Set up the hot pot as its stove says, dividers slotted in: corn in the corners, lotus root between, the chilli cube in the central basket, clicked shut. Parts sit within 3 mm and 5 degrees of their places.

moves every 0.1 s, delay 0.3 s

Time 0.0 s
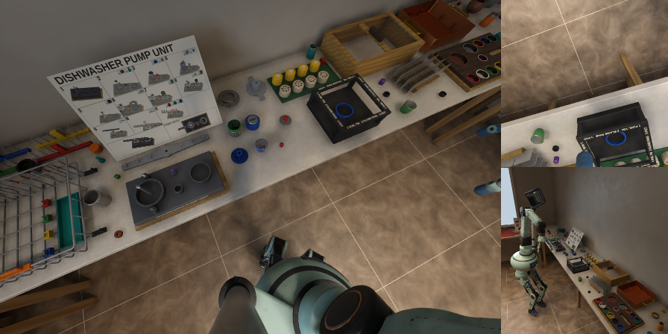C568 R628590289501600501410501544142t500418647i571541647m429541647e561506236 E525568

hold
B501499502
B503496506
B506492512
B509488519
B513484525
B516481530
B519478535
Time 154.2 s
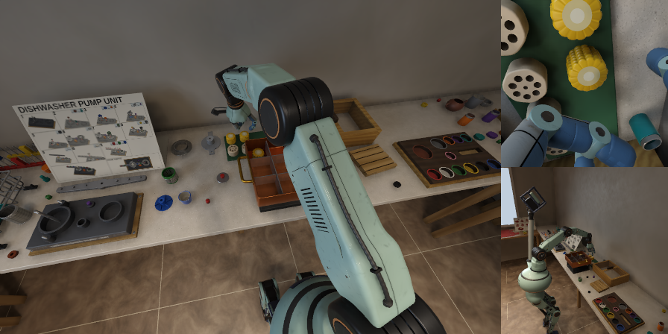C555 R492646408511598518549479585068t500528601i554531652m469518647e519556322 E490555

R499519500499500501500i496498500
R499522500t500499499
R499520500i497499500
R500517500t500499500
R500512500t500500501
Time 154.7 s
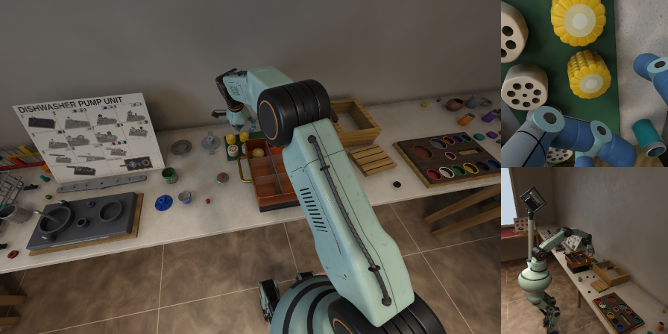C555 R491650408510598518549480585062t500529602i546526652m469518647e518558323 E490555

R500506500i498499500
hold
Rt500500499i499499499
hold
Ri503501499m503498501
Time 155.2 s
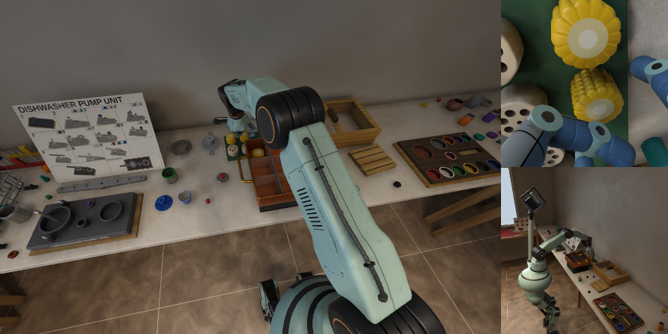C555 R491658408510598518549480585060t500528603i543525652m469518647e518562325 E490555

Rt500500501i494496500m502498501
Ri494496500m502498501
Rm502499501
Ri494497499m503499501
Rt500500499i494497499
Ri494497500m503499501
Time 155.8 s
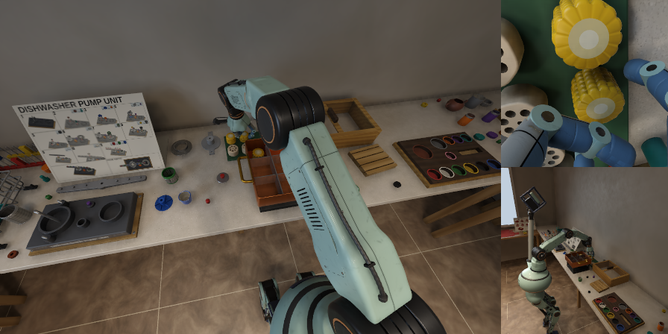C555 R491658408510598518549480585054t500528603i538522651m471516648e518562325 E490555

Rm502499501
Rt500500501i496498500m502498501
Rt500500501i495497500m502498501
Ri495497499
Ri494497499m503499501
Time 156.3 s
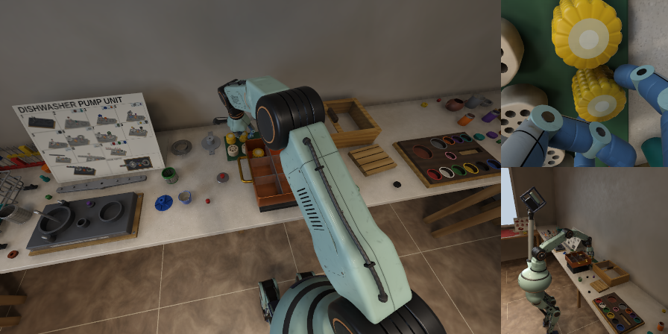C555 R491658408510598518549480585047t500528602i531518651m474515649e518562325 E490555

Rt500500499m503500501
Rm505500500
Rm506500499
R500501500
Rt500500501
R500501500
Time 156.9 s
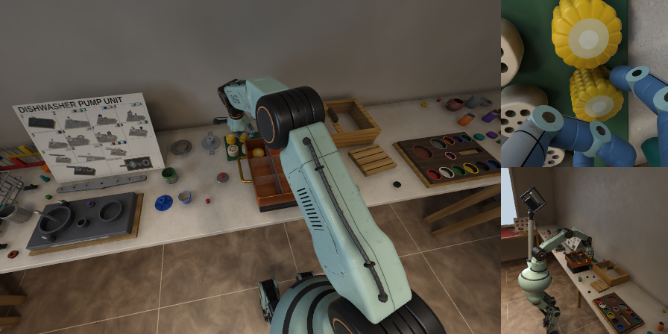C555 R491658408510598518549480585044t500528602i529516651m474514651e517562325 E490555

hold
hold
R500491500
R500479500
R500465499
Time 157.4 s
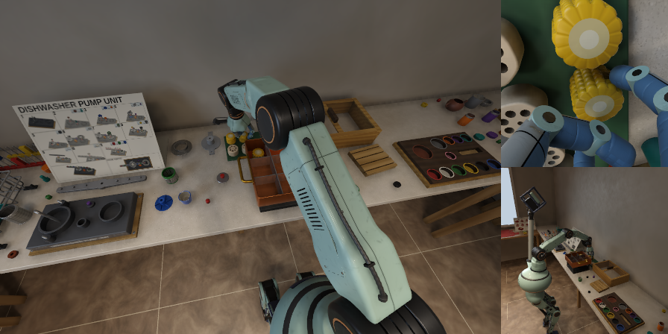C555 R491658408510598518549480585044t500528603i529515651m475514651e517562325 E490555

R501456496
R503452488
R506454479500501500500
R508457471
R510461465
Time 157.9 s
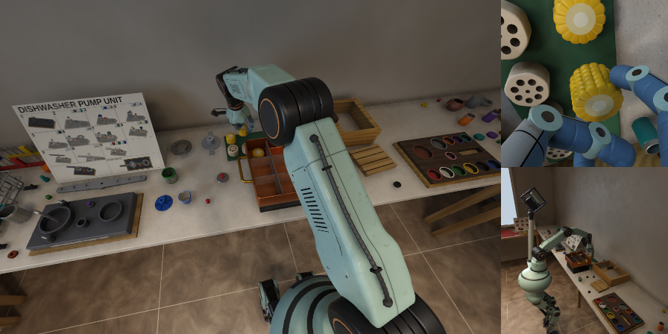C555 R491645408510598518549480585044t500528603i529515651m475514651e519555321 E490555

R511465461499501499500
R511468458499502499500
R511474455
R512481453500502500500
R514489450
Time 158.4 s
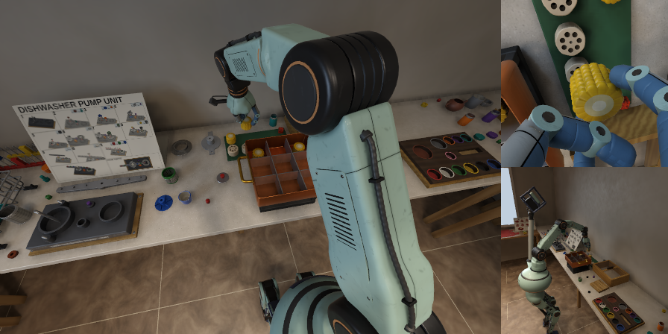C555 R496622391510598518550479584044t500528603i529515651m475514651e525532306 E490555

R514495449499502500500
R513501449499502499500
R513506449499503499500
R513508449
R514508449499502500500
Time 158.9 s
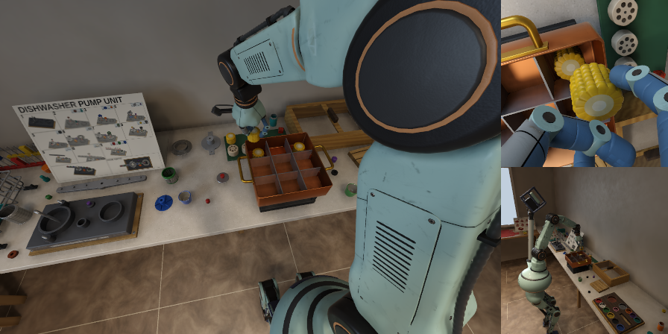C555 R502613365510598518553479582044t500528603i529515651m475514651e534516285 E490555

R513507451
R512507455499501500500
R509506465
R507504476
R503501489
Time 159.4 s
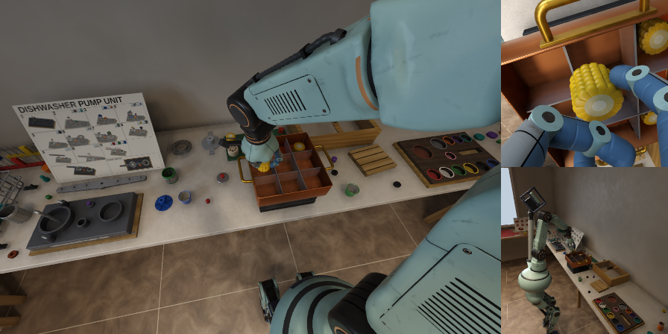C555 R509617337512598518555479580044t500528603i529515651m475514651e543508266 E490555

R501500497
hold
hold
R500508500
R500516500i497499500m503500500
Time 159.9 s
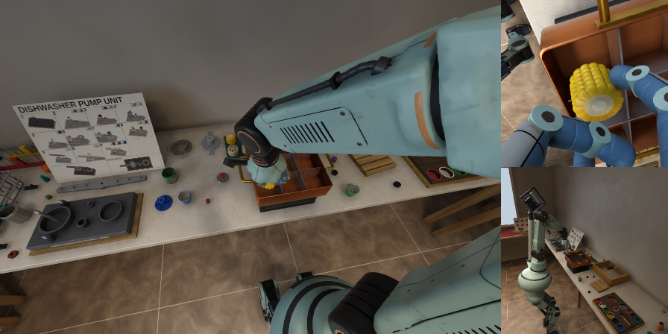C555 R512619326511598517556479580044t500528603i529515651m475514651e548507259 E490555

R500521501
R499524500m503500499
R500524500i497500499
R500521500
R500516500
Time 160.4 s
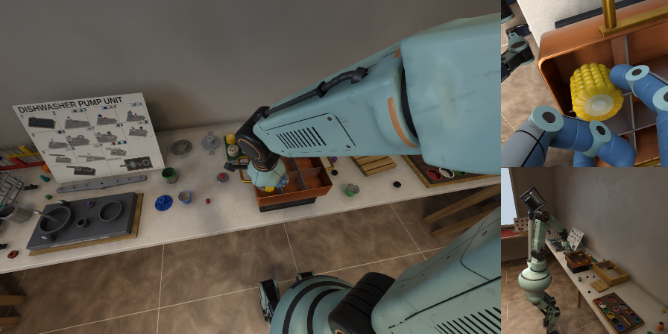C555 R512625326512598517556480580045t500528603i529515651m474515652e545507263 E490555

R500511500
R500505500
hold
hold
Ri498500500m502500500
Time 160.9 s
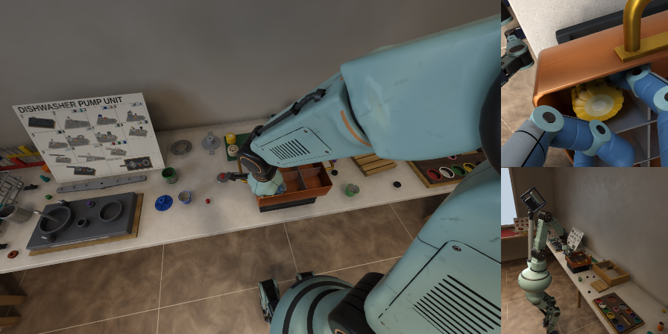C555 R512635326512598517556480580045t500528603i530515651m475515651e541509270 E490555

Ri502501501m498501501
hold
Ri502501501
Ri502501500m498501500
hold
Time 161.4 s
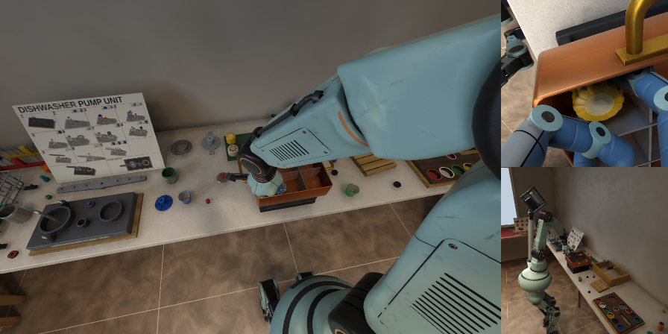C555 R512636326512598517556480580046t500528603i531516652m474515651e540509270 E490555

Ri502502501m498502501
Ri502502500m498502500
Ri502502500
Ri502501500m498502500
hold
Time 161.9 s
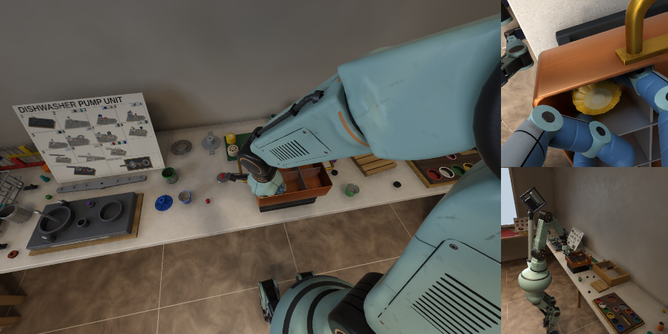C555 R512635326512598517556479580048t500528603i533517652m473515652e541509270 E490555

Ri503501500
Rm498501500
hold
R500501500m497501500
hold
Rm497500500
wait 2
Ri500501500m498501500
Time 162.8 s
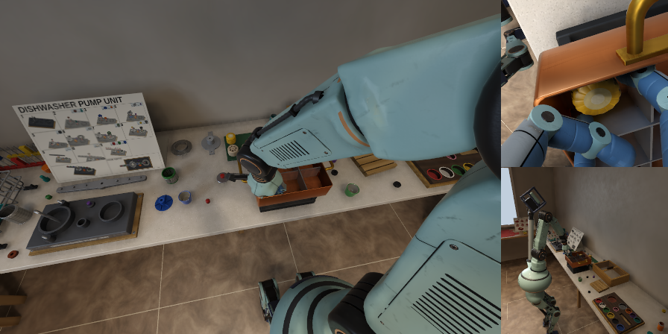C555 R512635326512598517556479580049t500528603i534518652m473516651e541509270 E490555

hold
hold
Rm498502501
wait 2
Rm499502500
Rm500501500
hold
